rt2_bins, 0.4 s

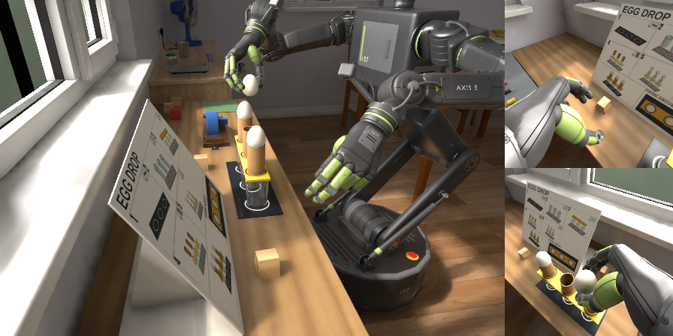R 580 106 259, -4 51 -86, 100 8 0, 38, tips 16 18 125, 24 71 125, 6 71 126, -10 42 59, -21 41 54. L 584 466 161, 45 -35 -82, -62 -78 -1, 61, tips 15 -9 125, 24 -85 125, 6 -85 126, -10 -40 66, -22 -39 59. Base. Camera 898 934 482, -32 -82 -46, -93 37 -1

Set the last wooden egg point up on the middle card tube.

0 143 172 99 128 127 135 195 128 128 128 128 128 128 128 128 128 128 128 128 128 128 128 128 128 128 128 128 128 93 128 128 128 128 128 128 128 128 128 128 128 128 128 128 128 128 128 128
